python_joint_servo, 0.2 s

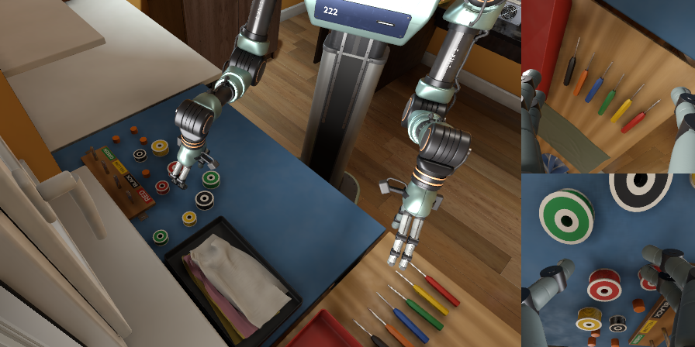R joints 12 7 93 -3 -106 9, 471 -320 54, -4 -17 -99, 98 -20 0, 68, tips 0 -43 146, 12 42 147, -12 42 147. L joints 10 0 113 0 -99 0, 534 235 165, 40 0 -92, -92 0 -40, 126, tips 0 75 145, 12 -74 147, -12 -74 147. Torso joints 734. Base. Camera 1006 56 837, -61 -19 -77, -36 93 5
right.servo_j([0.204, 0.127, 1.615, -0.045, -1.849, 0.165])
right.gripper.move(0.068)
right.move_thumb(0.000, -0.043, 0.146)
right.move_index(0.012, 0.042, 0.147)
right.move_middle(-0.012, 0.042, 0.147)
left.servo_j([0.179, -0.006, 1.970, -0.004, -1.732, -0.002])
left.gripper.move(0.126)
left.move_thumb(0.000, 0.075, 0.145)
left.move_index(0.012, -0.074, 0.147)
left.move_middle(-0.012, -0.074, 0.147)
torso.move(0.734)
base.move(0.000, 0.000, 0.000)

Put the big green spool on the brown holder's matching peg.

right.servo_j([0.186, 0.124, 1.656, -0.041, -1.857, 0.047])
right.gripper.move(0.069)
left.move_index(0.012, -0.073, 0.146)
